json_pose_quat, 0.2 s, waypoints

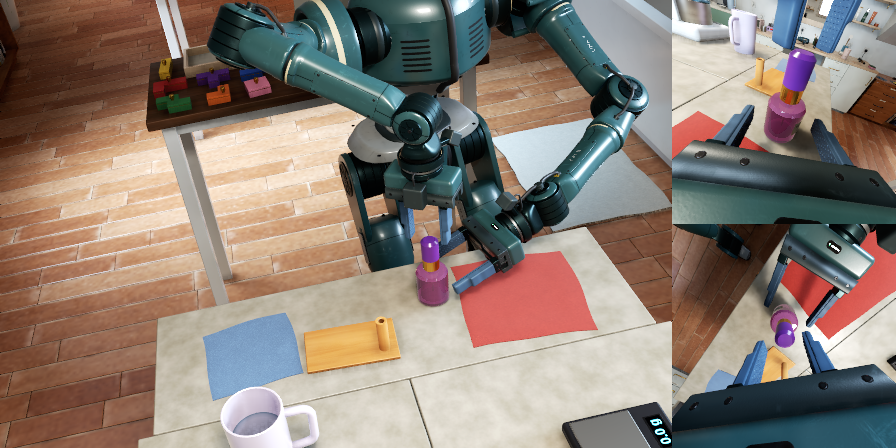R 466 -226 141, 1 0 -100, 74 67 1, 50. L 467 -197 49, 3 -96 -26, -100 -3 1, 80. Base. Camera 1345 -633 904, -77 23 -60, 37 92 -13
{"right": {"position": [0.466, -0.226, 0.141], "rotation": [0.005, 0.407, 0.913, 0.004], "gripper": 0.050}, "left": {"position": [0.467, -0.197, 0.049], "rotation": [0.426, 0.573, -0.550, 0.434], "gripper": 0.080}, "base": [0.000, 0.000, 0.000]}

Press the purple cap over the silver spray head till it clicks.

{"right": {"position": [0.451, -0.263, 0.201], "rotation": [0.003, 0.408, 0.913, 0.002]}, "left": {"position": [0.466, -0.132, 0.087], "rotation": [0.422, 0.570, -0.552, 0.437]}}
